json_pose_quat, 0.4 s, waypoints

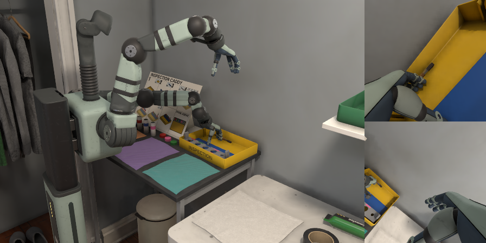R 461 -321 445, 0 0 -100, 100 0 0, 81, tips 13 -10 103, 18 89 104, 3 90 105, -11 90 102. L 627 -91 20, 0 0 -100, -99 -13 0, 75, tips 13 3 105, 18 -84 105, 3 -84 105, -10 -85 102. Base. Camera -382 -1270 757, 53 76 -38, 82 -57 0
{"right": {"position": [0.461, -0.321, 0.445], "rotation": [0.001, -0.707, -0.707, 0.000], "gripper": 0.081, "thumb": [0.013, -0.010, 0.103], "index": [0.018, 0.089, 0.104], "middle": [0.003, 0.090, 0.105], "ring": [-0.011, 0.090, 0.102]}, "left": {"position": [0.627, -0.091, 0.020], "rotation": [0.003, -0.751, 0.660, 0.000], "gripper": 0.075, "thumb": [0.013, 0.003, 0.105], "index": [0.018, -0.084, 0.105], "middle": [0.003, -0.084, 0.105], "ring": [-0.010, -0.085, 0.102]}, "base": [0.000, 0.000, 0.000]}

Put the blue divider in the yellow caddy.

{"right": {"position": [0.461, -0.322, 0.444]}, "left": {"position": [0.617, -0.091, 0.020], "rotation": [0.002, -0.751, 0.660, 0.000], "gripper": 0.077, "thumb": [0.013, 0.005, 0.105], "index": [0.018, -0.086, 0.105], "middle": [0.003, -0.085, 0.105]}}
